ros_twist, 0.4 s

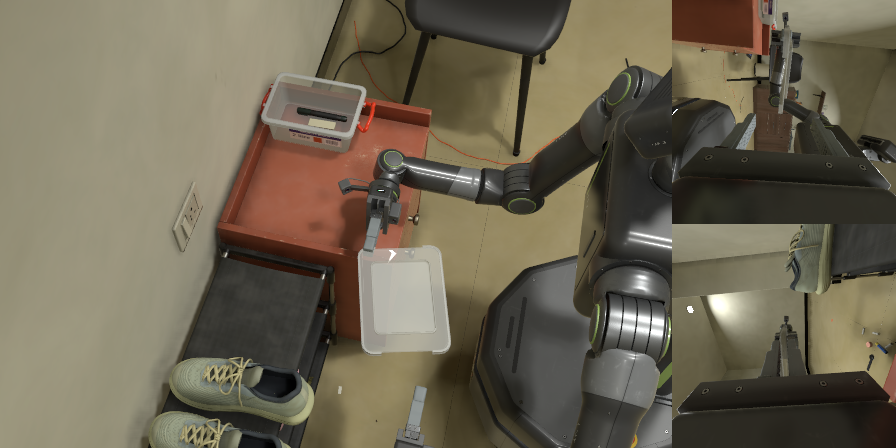R 532 33 562, -1 100 1, 0 1 -100, 10. L 370 328 569, 0 -100 0, 0 0 100, 79. Camera 366 824 1956, 15 -51 -85, -97 -25 -2

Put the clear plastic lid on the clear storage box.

right_twist: {linear: {x: 0.039, y: -0.149, z: -0.002}, angular: {x: -0.03, y: 0.00, z: -0.68}}
right_gripper: {position: 0.000}
left_twist: {linear: {x: 0.001, y: 0.003, z: 0.000}, angular: {x: 0.00, y: 0.00, z: 0.00}}
left_gripper: {position: 0.110}
